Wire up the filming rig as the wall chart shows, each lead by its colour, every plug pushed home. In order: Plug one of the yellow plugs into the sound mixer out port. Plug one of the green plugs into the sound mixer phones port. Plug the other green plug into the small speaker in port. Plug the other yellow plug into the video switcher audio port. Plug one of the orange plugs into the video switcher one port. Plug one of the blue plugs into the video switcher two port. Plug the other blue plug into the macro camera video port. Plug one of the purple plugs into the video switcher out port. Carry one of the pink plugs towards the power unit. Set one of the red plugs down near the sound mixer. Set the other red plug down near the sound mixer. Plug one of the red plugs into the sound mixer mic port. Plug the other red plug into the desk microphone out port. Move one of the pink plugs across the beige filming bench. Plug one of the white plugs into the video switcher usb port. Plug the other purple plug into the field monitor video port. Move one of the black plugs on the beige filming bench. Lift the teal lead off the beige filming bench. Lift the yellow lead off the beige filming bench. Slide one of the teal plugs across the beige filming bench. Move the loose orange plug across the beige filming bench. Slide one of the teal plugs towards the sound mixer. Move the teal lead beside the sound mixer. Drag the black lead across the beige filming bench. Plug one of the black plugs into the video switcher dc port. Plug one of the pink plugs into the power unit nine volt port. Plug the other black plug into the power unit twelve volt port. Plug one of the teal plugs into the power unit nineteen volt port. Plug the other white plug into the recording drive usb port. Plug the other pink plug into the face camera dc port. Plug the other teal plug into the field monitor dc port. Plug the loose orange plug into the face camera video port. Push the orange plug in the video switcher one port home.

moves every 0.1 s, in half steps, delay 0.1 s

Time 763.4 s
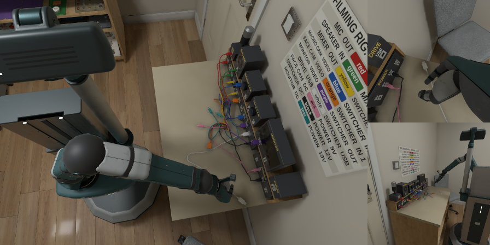C568 R557720276554565554517554418009t515530625i516564626m506543574e448622281

B462500500
B450500500
B443500500
B441500499
B444500499
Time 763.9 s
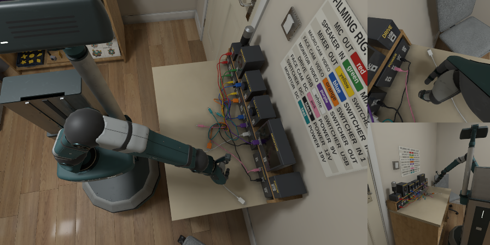C568 R553720295554565554517554418009t515530624i516564626m506543574e445622301

B452500499
B464500500
B480500500
hold
hold
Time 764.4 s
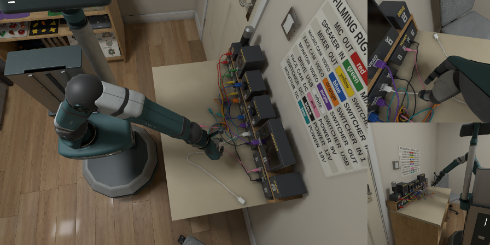C568 R550720317554565553517554417009t515530625i516564626m506543574e441622322

hold
hold
hold
hold
hold
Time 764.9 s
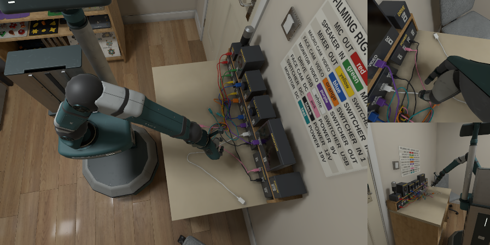C568 R550720317554565554517554418009t515530625i516564626m506543574e441622322

R498498511491484499500
R498498524479466500500
R498496538469446501500
R497494549461432500500
R495494555456424500500
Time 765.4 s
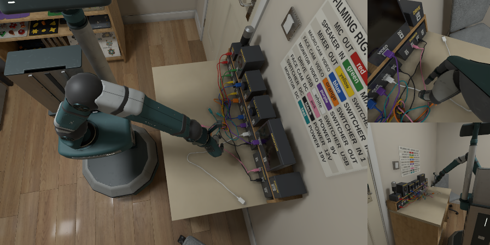C568 R549720321542572555535543417009t515530625i516564626m506543574e441622323

R495494560454424499500
R496496562455422497500
R495496564454422496500
R493496563454422496500
R493496563455424494500
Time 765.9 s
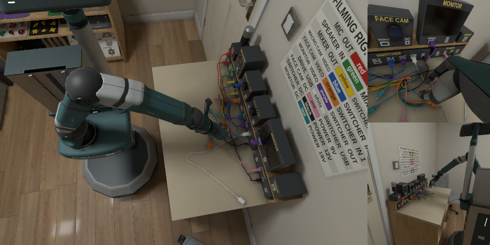C568 R547720335509592538585513449009t515530625i516564626m506543574e441621327

R493498568454424492500
R495502569454424492500
R505514575455424490500
R516528579456426488500
R526536582459430487500
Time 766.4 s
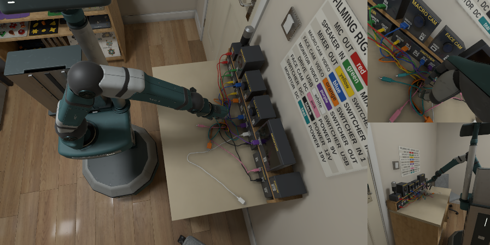C568 R545720350503600500599497514009t515530625i516564626m506543574e442622333

R528538579461436487500
R524532565470450487500
R517524547480464491500
R508512526490482494500
R503504511
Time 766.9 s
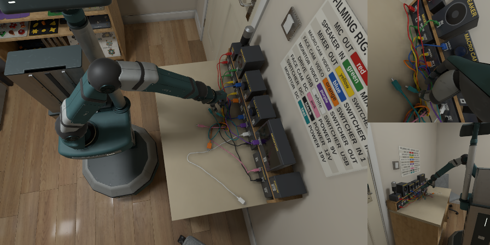C568 R552729366520595474579500561009t515530625i516564626m506543574e450629341

hold
R499500502500500500500
hold
R498504499t500502500i500498500
R502518492t500501500i500499500
R505538487500502500500t500501500
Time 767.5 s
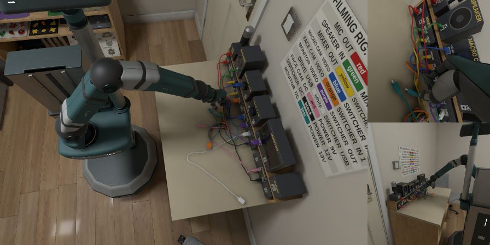C568 R553730367522594474578500563009t515530625i516564626m506543574e451630341

R507550483500504500500
R507550483
R507542488
R507530492500502500500
R505516496
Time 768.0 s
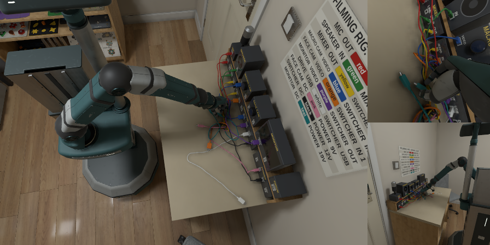C568 R555741364521594473579500562007t515531624i516563626m506543574e456635341

Ri499499500
hold
hold
hold
hold
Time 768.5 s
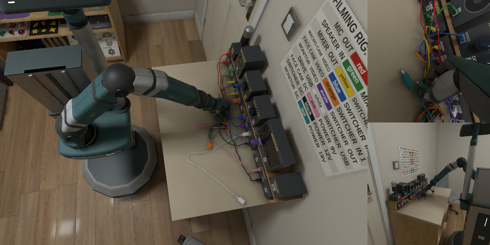C568 R555743363521594473579500561007t515531625i515562626m506543574e458636342

Rt500504500i501495500
Rt500505500i501494500
Rt500505500i501494500
Rt500501500
Rt500509497i501490496m500500499
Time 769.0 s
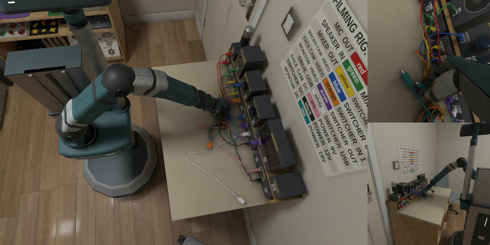C568 R555743363521594473579500561002t515534625i516558626m506543574e458636341

Rt501519493i503480492m500500497
Rt503527489i505474488
Rm500500497
Rm500500497
Rm500500497
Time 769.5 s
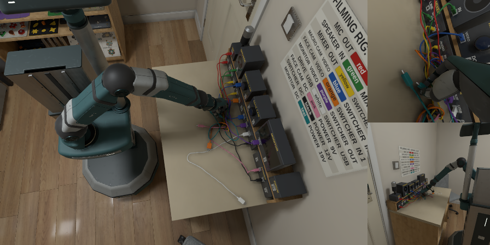C568 R555743363521594473579500561000t515536624i516556626m506544571e458636341

R500498500m500500497
R495482501
R488464500m500500497
R483452497503502499500
R482448492504506500500
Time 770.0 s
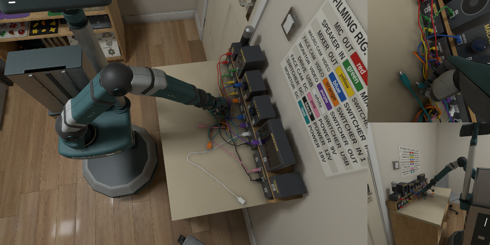C568 R554739363521594473579500561000t515536624i516556626m506544567e456634341

R480448483508514502500m500500497
R478450473513520505500
R474444462519532507500
R468438451525540508500m500501499
R469440442529548510500
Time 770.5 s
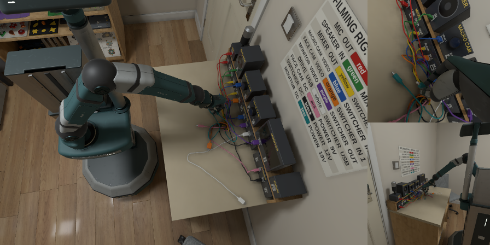C568 R549726358515597480588497548000t515536624i516556626m506544563e446625337

R476452437531552511500
R487470432533556510500
R493482429532556509500
R496488428532556509500
R495490430530556508500
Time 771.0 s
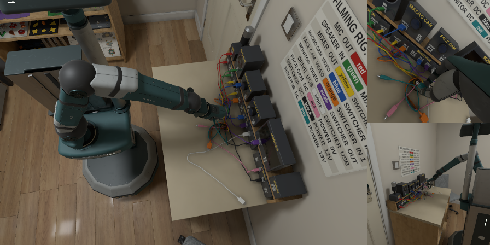C568 R543715344503600505600497502000t515536624i516556626m506545563e437619331

R495492437526550506500
R495492449521540503500
R496496467512524503500
hold
hold
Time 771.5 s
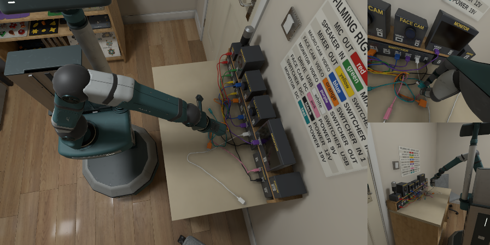C568 R542713331504597526593506464000t515536624i516556626m506545563e435618327

hold
R506506482509516501500
R511510465519536504500
R516516449529554506500
R519520439535566507500
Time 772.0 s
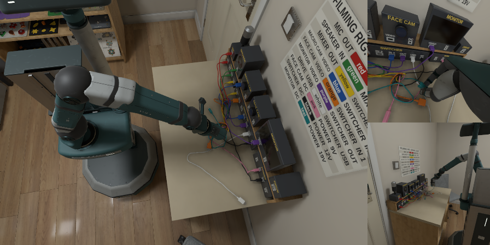C568 R543714328506595531588510453000t515536624i516556626m506545563e436619326

R521522433538572506500
R520524430539574504500
R519524432537574503500
R521524433536574505500
R527528435535574507500
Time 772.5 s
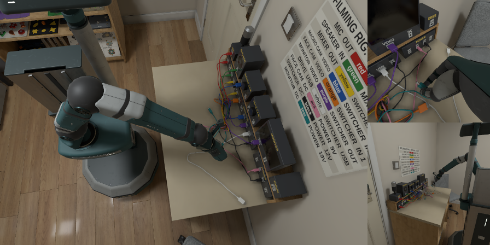C568 R549719313529581552544537418000t515536624i516556626m506545563e443623320

R535532437536574510500
R539536442533574510500
R542538441532574512500
R542536444530574513500
R542534444527572513500
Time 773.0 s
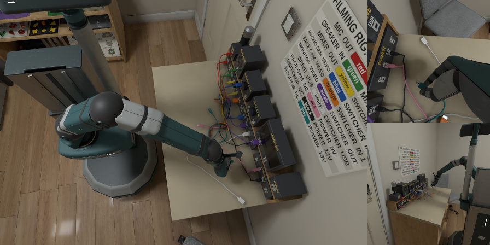C568 R559728297556569546484564425000t515536624i516556626m506545563e455633314

R541532443522564510500
R539528442515552506500
R532518449509534501500
R523510458504520498500
R516506468502512497500
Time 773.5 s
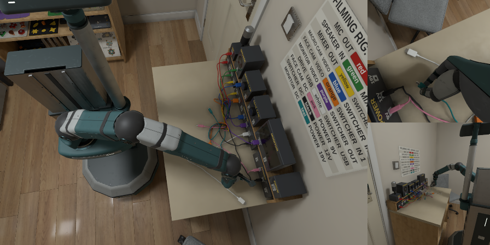C568 R570735282569567526447572455000t515536624i516556626m506545563e467649308

R513506473501508498500
R511506477501506498500
R511504477499508497500
R511506477499508497500
R510504478501506498500
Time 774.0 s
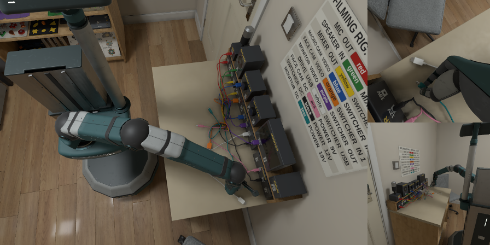C568 R574737275572566520444573460000t515536624i516556626m506545563e470655305

R505502487
hold
hold
hold
hold
R504500489499502497500
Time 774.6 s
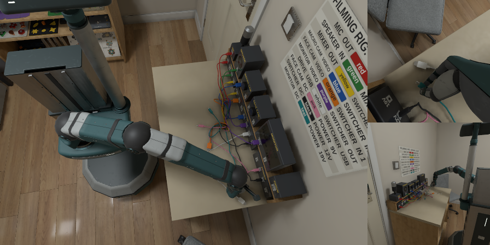C568 R576737272573566518444573462000t515536624i516556626m506545563e471658304

R509500477
R512500472499502497500
R512500472498502496500
R511500474499502495500
R509502473498502496500
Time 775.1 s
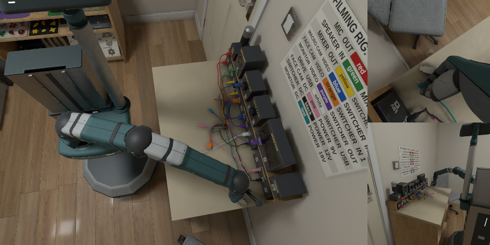C568 R578737267575564516445574462000t515536624i516556626m506545563e472662302

R511500474498502496500
R511500474498502496500
R509500473498502496500
R510500471498502496500
R511500474498502496500
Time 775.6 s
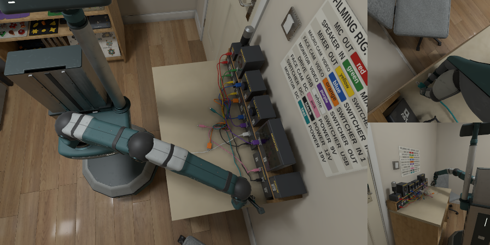C568 R581737260577562514447576462000t515536624i516556626m506545563e473667299

R511500477498502496500
R506500485498500496500
hold
hold
hold
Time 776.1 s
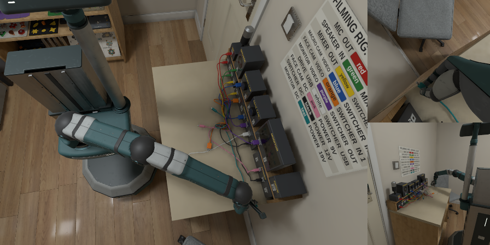C568 R583737256579560513448576461000t515536624i516556626m506545563e474671297

hold
R495500504493484500500
R490498508484466500500
R486496515475446499500
R483498520469434498500
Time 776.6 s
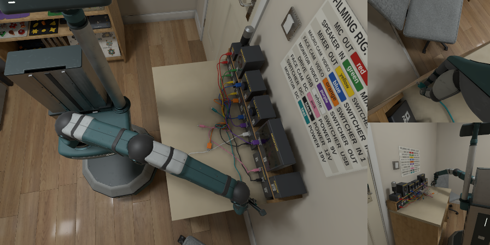C568 R582737257576561522456573448000t515536624i516556626m506545563e473668297

R482498522465430500500
R484496523462430501500
R486496524461430500500
R485500526459432499500
R483504525458436496500
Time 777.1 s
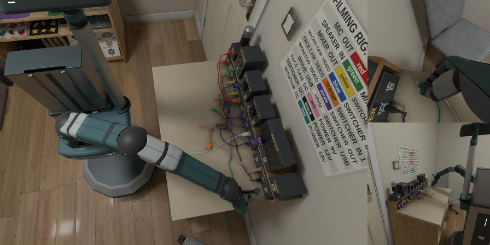C568 R577737264556572542502549413000t515536624i516556626m506545563e468656299

R482506522456440493500
R482506522454444492500
R484510523454448492500
R487516522461460491500
R490520517470474487500
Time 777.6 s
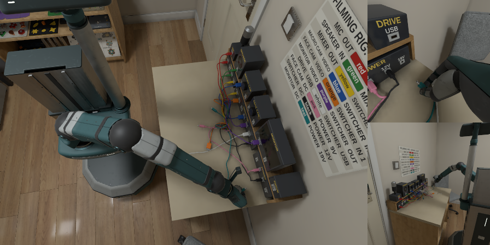C568 R572740269540585534550511414000t515536624i516556626m506545563e464648302

R495520513489496480500
R500520507507514472500
R501516505518524464500
R501514503524526459500
R501510503522522462500
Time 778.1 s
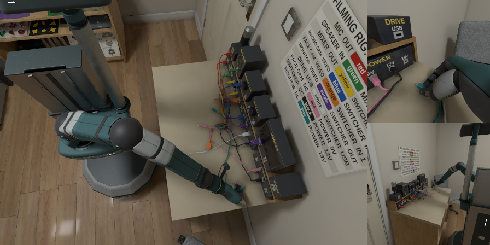C568 R572744272560574531547498412000t516536624i516556626m506545563e464647303

R501510503518516469500
R501506503509508480500
R502504501505504491500t502524490
hold
hold
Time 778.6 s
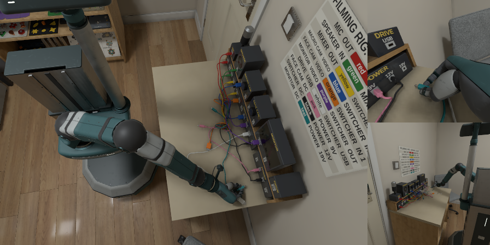C568 R573744272576557531538500407000t516536624i516556626m506545563e466650302

R500502500
Rt501521492i504478490
Rt500509497i501491497
Rt500499500i500501500
Rt500497500i499503500
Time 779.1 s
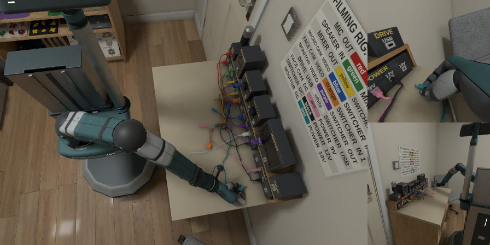C568 R573744272576557531538500407000t515536624i516557626m506545563e466650302

Rt500497500i500503500
hold
hold
hold
hold
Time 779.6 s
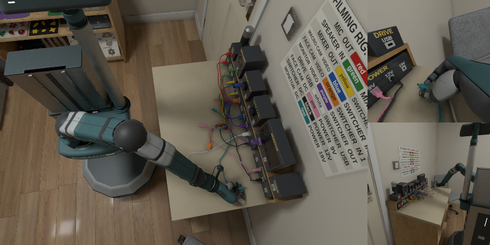C568 R573744272576557531537500407005t516533624i516560626m506545563e466650302

hold
hold
hold
R498500499
R497500498
R497500498
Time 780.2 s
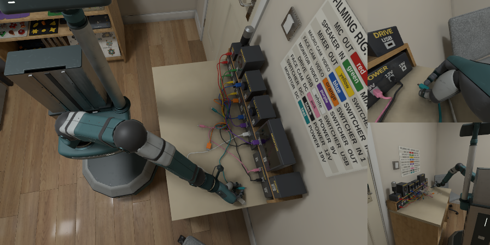C568 R573744272576557531537500407005t516533624i516560626m506545563e466650302

hold
hold
Rt499505500i500493500m500499512
hold
Rt500501500
Rt501509497i502489496m500500501
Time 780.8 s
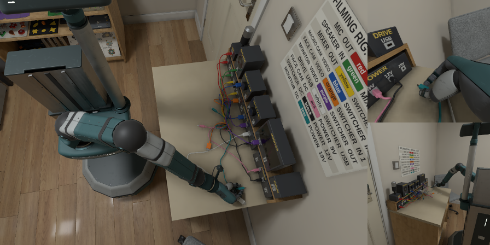C568 R572744272576557531537500407002t515534625i516558627m506543572e466650302

Rt501517494i503482492m500500497
Rt501513496i502489495
Rm500500497
Rm500500497
Rm500500497
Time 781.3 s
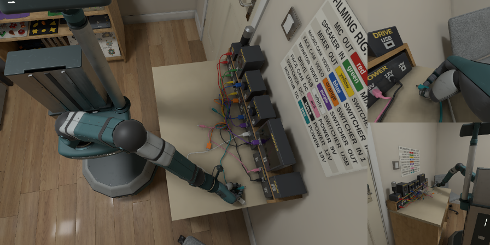C568 R572744272576557531537500407000t516534624i516556626m506544571e466650302

hold
R501498498m500500497
R506484494
R513472489505502503500
R525472485518508506500m500500497
R539484481529514510500
